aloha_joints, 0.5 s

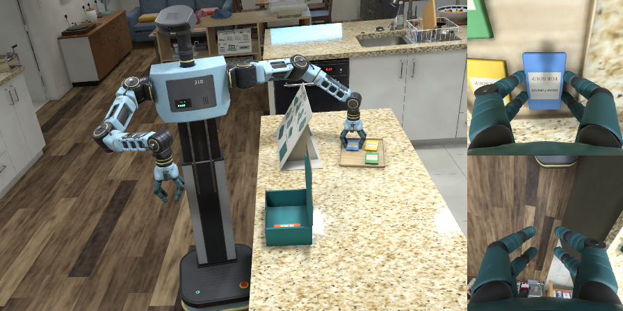R joints 66 27 -64 85 67 -102 -39, 520 -119 1089, 0 0 -100, 0 100 0, 26, tips 19 -21 131, 19 21 131, -19 21 131, -19 -21 131. L joints 96 120 -133 61 109 -55 1, 39 726 934, 0 0 -100, -41 -91 0, 51, tips 19 33 131, 19 -35 131, -19 -34 131, -19 33 131. Torso joints 863. Base. Camera 1953 43 1969, -88 5 -46, 11 99 -10
[1.667, 2.102, -2.327, 1.062, 1.894, -0.966, 0.023, 0.46, 0.019, 0.033, 0.131, 0.019, -0.035, 0.131, -0.019, -0.034, 0.131, -0.019, 0.033, 0.131, 1.153, 0.470, -1.120, 1.488, 1.169, -1.772, -0.679, 0.23, 0.019, -0.021, 0.131, 0.019, 0.021, 0.131, -0.019, 0.021, 0.131, -0.019, -0.021, 0.131, 0.863, 0.000, 0.000, 0.000]

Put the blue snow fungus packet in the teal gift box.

[1.456, 2.172, -2.068, 1.293, 1.824, -1.027, 0.163, 0.33, 0.019, 0.019, 0.128, 0.019, -0.012, 0.125, -0.019, -0.010, 0.125, -0.019, 0.010, 0.125, 1.153, 0.470, -1.119, 1.487, 1.169, -1.772, -0.681, 0.23, 0.019, -0.020, 0.130, 0.019, 0.021, 0.130, -0.019, 0.021, 0.131, -0.019, -0.020, 0.131, 0.863, 0.000, 0.000, 0.000]
